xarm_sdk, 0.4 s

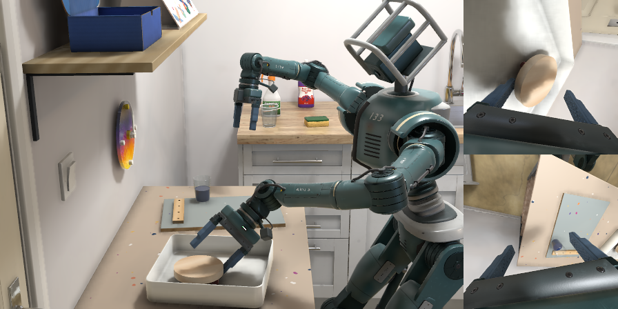R 426 -335 215, 17 20 -97, -29 94 15, 110. L 623 308 61, 75 18 -63, 62 14 77, 98. Base. Camera 778 1783 766, -14 -95 -29, -99 15 -2
right.set_servo_cartesian([425.5, -334.7, 215.4, 171.4, 12.6, -164.6])
right.set_gripper_position(848)
left.set_servo_cartesian([623.4, 308.4, 61.2, 129.2, -0.1, 103.1])
left.set_gripper_position(758)
base.move(0.0, 0.0, 0.0)

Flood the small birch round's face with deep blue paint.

left.set_servo_cartesian([615.4, 307.1, 61.2, 129.3, -0.1, 103.2])
base.move(0.1, 0.1, 0.0)
